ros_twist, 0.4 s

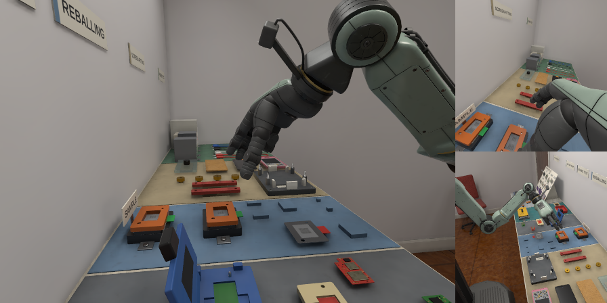R 645 -119 133, 47 -10 -88, -12 -99 4, 113, tips 19 -10 148, 31 122 150, 8 122 150, -13 48 80. Base. Camera 764 299 234, -21 -96 -20, -98 22 -2

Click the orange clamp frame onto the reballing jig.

twist: {linear: {x: -0.080, y: 0.018, z: 0.055}, angular: {x: -0.15, y: -0.63, z: 0.01}}
gripper: {position: 0.115}
thumb: {thumb_x: 0.000, thumb_y: 0.000, thumb_z: 0.000}
index: {index_x: 0.000, index_y: 0.004, index_z: -0.003}
middle: {middle_x: 0.000, middle_y: 0.000, middle_z: 0.000}
ring: {ring_x: 0.000, ring_y: 0.000, ring_z: 0.000}
cmd_vel: {linear: {x: 0.000, y: 0.000}, angular: {z: 0.000}}
